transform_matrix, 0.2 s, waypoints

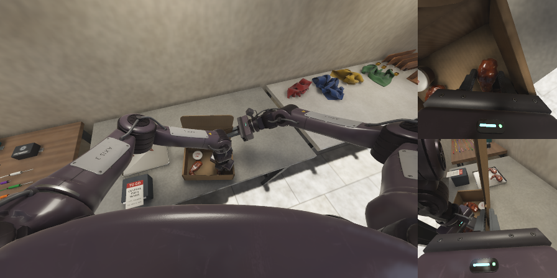R 510 -87 991, -4 87 -50, 100 5 0, 8. L 416 -73 820, 12 -7 -99, -50 -87 0, 51. Base. Head 0 57. Camera 127 -3 1555, 54 0 -84, 0 -100 0
right matrix: -0.024 0.999 -0.043 0.510 0.499 0.049 0.865 -0.087 0.867 -0.001 -0.499 0.991; gripper: 0.008
left matrix: 0.858 -0.500 0.119 0.416 -0.495 -0.866 -0.068 -0.073 0.137 0.000 -0.991 0.820; gripper: 0.051
base: 0.000 0.000 0.000
head: -0.002 1.000

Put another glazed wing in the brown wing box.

right matrix: -0.024 0.999 -0.043 0.510 0.498 0.049 0.866 -0.087 0.867 0.000 -0.498 0.991; gripper: 0.007
left matrix: 0.858 -0.499 0.119 0.416 -0.495 -0.866 -0.068 -0.073 0.137 -0.001 -0.991 0.826; gripper: 0.058
head: -0.004 1.000
